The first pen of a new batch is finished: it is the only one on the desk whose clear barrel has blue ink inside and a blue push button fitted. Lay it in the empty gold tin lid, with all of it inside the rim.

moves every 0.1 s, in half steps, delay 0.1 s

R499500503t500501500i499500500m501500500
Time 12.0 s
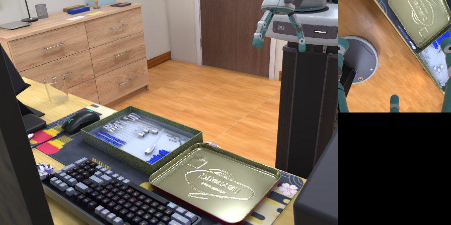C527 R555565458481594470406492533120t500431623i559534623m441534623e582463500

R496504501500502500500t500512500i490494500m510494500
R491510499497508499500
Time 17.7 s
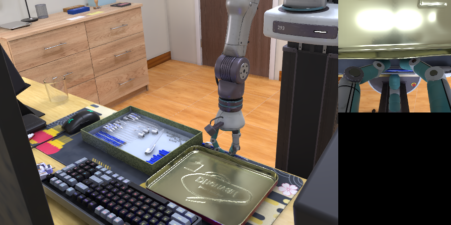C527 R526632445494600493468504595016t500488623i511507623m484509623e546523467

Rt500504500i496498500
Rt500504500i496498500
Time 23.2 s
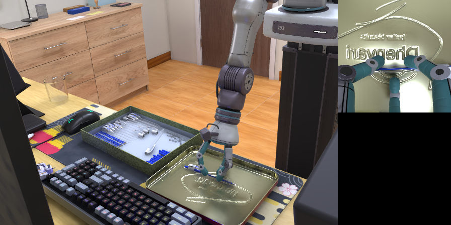C527 R514629421472589465461522589035t500476623i520511623m478513621e549529464

R501486504m476514501
R502476506t500496500m477513501
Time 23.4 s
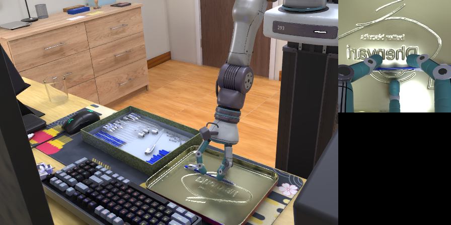C527 R515628421472590465461522589047t500472623i523514623m470518621e549528464

R506458511m482511500
R509440516498500501500m489506500
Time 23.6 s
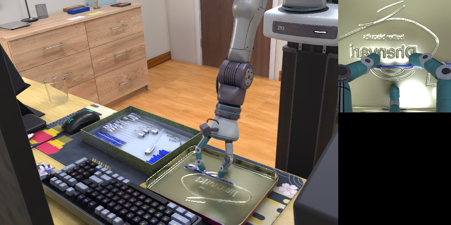C527 R515623422472590465461522589061t500471623i525514623m454526622e549524464

R517424526497500503500m508495501
R524418534m518490501
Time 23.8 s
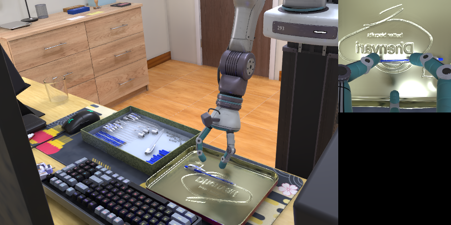C527 R517617423471589464460523589061t500471623i525514623m454526622e550516465

R527422537498500501500m520488501
R527434535498500501500
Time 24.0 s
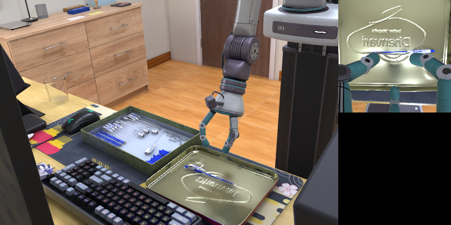C527 R520609427471588464460523589051t500471623i525515623m467519623e551507467

R521450531498500501500
R516464524
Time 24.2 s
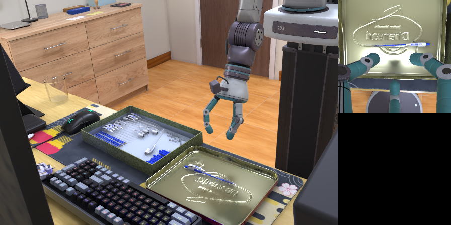C527 R522603431470588463460524589046t500471623i525515623m474515623e553501469

R509480514
R502492506500500500500
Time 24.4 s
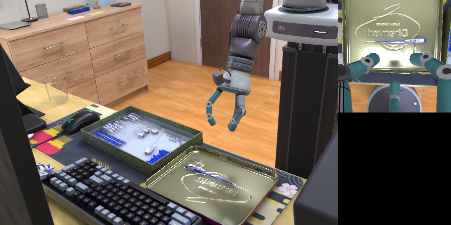C527 R523601431470588463460524589046t500471623i525515623m474515623e554499470

R499500503
hold
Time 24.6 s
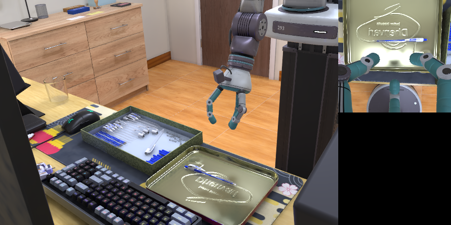C527 R523601431470588463460524589045t500471623i525515623m474515623e554499470

hold
hold
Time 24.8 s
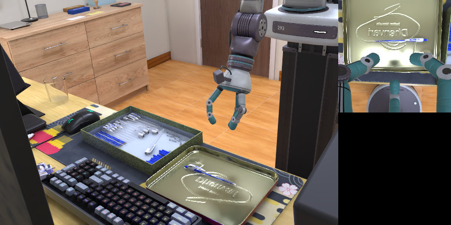C527 R523602431470588463460524589045t500471623i525515623m474515623e554499470

hold
hold
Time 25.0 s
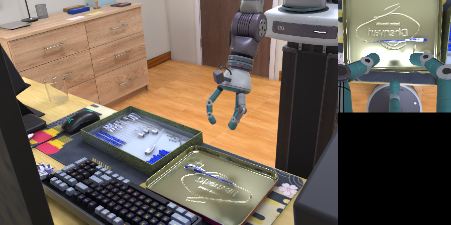C527 R523602431470588463460524589045t500471623i525515623m474515623e554499470

hold
hold
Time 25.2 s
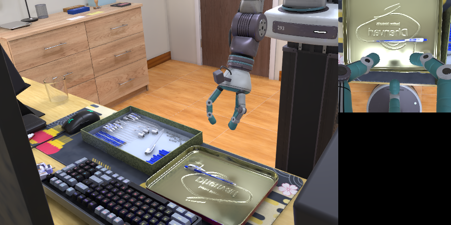C527 R523602431470588463460524589045t500471623i525515623m474515623e554499470

done
